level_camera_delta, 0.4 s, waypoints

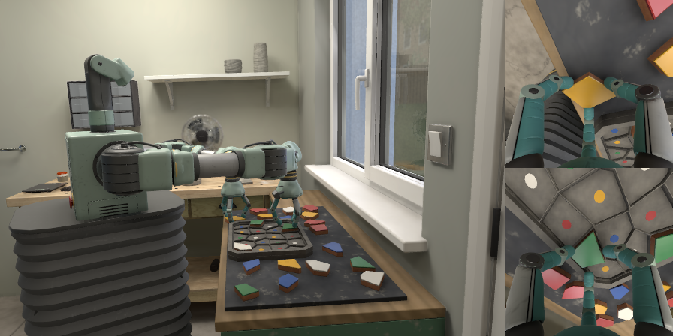R 117 395 1239, 0 100 0, -45 0 90, 50, tips 0 -33 146, 29 16 146, -29 16 147. L -88 424 1400, 0 100 0, 96 0 29, 55, tips 0 35 146, 31 -17 146, -31 -18 146. Base. Camera 456, -1 16 99, 100 4 0

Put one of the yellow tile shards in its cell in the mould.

R498487545501501500499t500500500i500500500m500500500 L500500500500500500485t500490497i487506496m514508495 B500500500
